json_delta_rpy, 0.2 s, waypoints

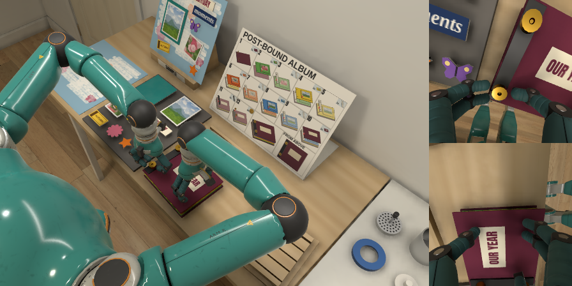R 427 -78 48, -1 1 -100, -99 12 1, 71, tips 0 -44 145, 12 45 146, -12 44 146. L 399 69 39, 0 0 -100, 20 -98 0, 31, tips 0 25 130, 12 -23 130, -12 -24 130. Base. Camera 45 -484 963, 46 41 -79, 66 -75 1

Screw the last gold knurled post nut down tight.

{"right": {"position": {"x": 0.1, "y": -1.3, "z": -8.1}, "rotation": {"roll": -0.1, "pitch": -0.6, "yaw": 0.0}, "grip": 0.58, "thumb": {"thumb_x": 0.0, "thumb_y": -1.4, "thumb_z": 0.2}, "index": {"index_x": 0.0, "index_y": -0.4, "index_z": 1.1}, "middle": {"middle_x": 0.0, "middle_y": 0.6, "middle_z": 0.3}}, "left": {"position": {"x": 0.8, "y": -0.3, "z": 0.0}, "rotation": {"roll": 0.0, "pitch": -0.1, "yaw": 29.0}, "grip": 0.24, "thumb": {"thumb_x": 0.0, "thumb_y": -0.1, "thumb_z": 0.0}, "index": {"index_x": 0.0, "index_y": -0.7, "index_z": 0.8}, "middle": {"middle_x": 0.0, "middle_y": -0.6, "middle_z": 0.0}}, "base": {"forward": 0.0, "left": 0.1, "turn_left": 0.0}}
